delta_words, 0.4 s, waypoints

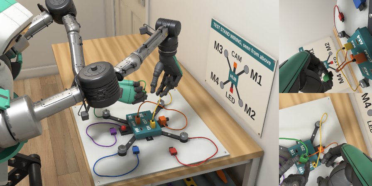R 57 618 1035, -39 79 -47, 54 61 58, 31, tips 15 24 124, 24 70 125, 7 70 125, -10 40 66, -21 39 60. L 1 646 1056, 57 37 73, -79 4 61, 7, tips 16 -32 124, 15 -64 126, 7 -45 62, -10 -43 56, -22 -41 51. Base. Camera 779, 0 52 86, 100 0 0

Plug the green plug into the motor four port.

R right 0 open 1t500500500i500500500m500500500r500500500l500500500 L right 3 up 6 near 8 tipaway 5 cw 5 tipright 1 close 7t501489497i501511497m500500500r500500500l500500500 B500500500
